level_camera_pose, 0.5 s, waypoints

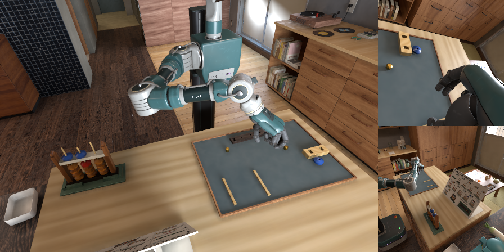R 234 509 513, 1 100 0, 91 -1 -42, 46, tips 15 16 124, 24 78 126, 7 77 125, -10 40 66, -22 40 59. Base. Camera 1444, -4 64 77, 100 6 0
R558627378501600500591499458046t500500500i500500500m500500500r500500500l500500500 B500500500

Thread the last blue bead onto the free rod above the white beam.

R609641380502600500599499486047
